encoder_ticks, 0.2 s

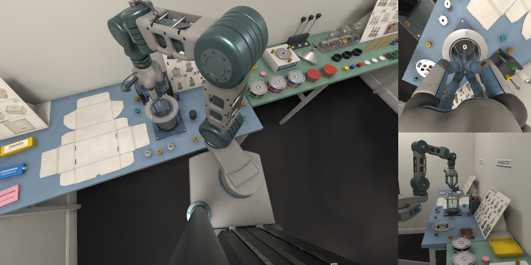R joints -27 -25 -3 113 0 70 42, 398 313 259, 0 0 -100, 99 17 0, 3, tips 0 -11 158, 11 0 158, 0 11 158, -11 0 157. Torso joints 588. Base. Camera -1 159 757, 40 -2 -92, -6 -100 0
1743,1769,2016,3329,2047,2848,2522,3,0,-11,158,11,0,158,0,11,158,-11,0,157,588,0,0,2048

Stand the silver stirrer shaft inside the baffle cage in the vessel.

1739,1768,2036,3350,2047,2807,2527,0,0,-5,155,3,0,154,0,2,154,-4,0,153,588,0,0,2048
